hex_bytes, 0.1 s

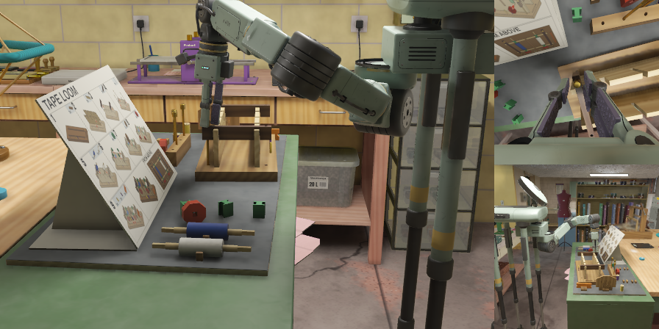R -92 296 1328, -10 99 2, 28 1 96, 25. Base. Camera 1306, 0 29 96, 100 0 0

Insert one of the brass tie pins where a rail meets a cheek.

800800800800800800CA2800800800
